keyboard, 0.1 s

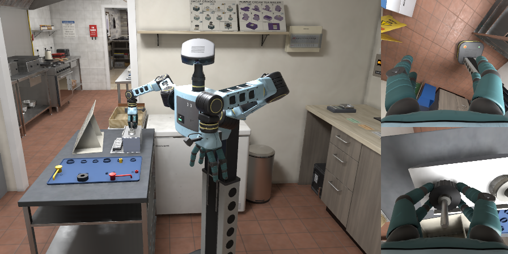R -398 679 2112, 0 100 0, 0 0 -100, 39, tips 18 -27 131, 19 29 132, -19 31 132, -19 -28 132. L 61 452 941, 0 100 0, -55 0 83, 112, tips 19 66 131, 19 -66 131, -19 -66 131, -19 66 131. Base. Camera 820, 0 31 95, 100 -1 0

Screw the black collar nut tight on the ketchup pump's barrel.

R> e11 x18 thumb 0 11 -6 index 0 -15 -11 middle 0 -15 -11 ring 0 15 -10
